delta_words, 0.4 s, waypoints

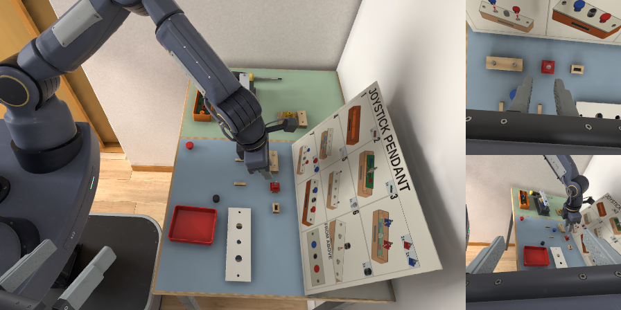R -208 403 117, 35 32 88, 89 -40 -21, 110. L 96 633 400, 35 94 -1, -4 1 -100, 30. Base. Camera 1524, 1 82 57, 100 -1 0

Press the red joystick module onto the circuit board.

R right 0 tipaway 0 L right 5 down 9 near 10 tipaway 0 B500500500
